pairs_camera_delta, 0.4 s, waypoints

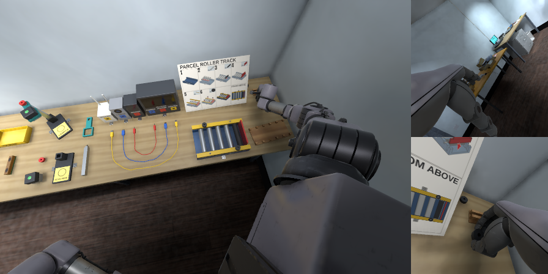R 347 -262 1039, 0 37 93, 27 -90 35, 22, tips 15 27 124, 22 64 125, 5 64 125, -11 40 61, -27 38 55. L -487 558 451, 4 75 66, 36 -62 69, 96, tips 15 12 123, 26 -105 124, 5 -106 125, -16 -106 122, -40 -102 103. Base. Head -60 68. Camera 924, 0 -37 -93

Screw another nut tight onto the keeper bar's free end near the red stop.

R: position x=-41 y=+7 z=-79 rotation rx=-0.3 ry=-8.2 rz=-19.9 grip=-14 thumb thumb_x=+1 thumb_y=+13 thumb_z=-3 index index_x=+0 index_y=-7 index_z=-2 middle middle_x=+0 middle_y=-7 middle_z=-2 ring ring_x=+0 ring_y=+1 ring_z=-3 little little_x=+0 little_y=+0 little_z=-2 | L: position x=+0 y=+0 z=+0 rotation rx=+0.2 ry=-0.3 rz=+0.1 thumb thumb_x=+0 thumb_y=+0 thumb_z=+0 | base forward=+0 left=+0 turn_left=+0.0
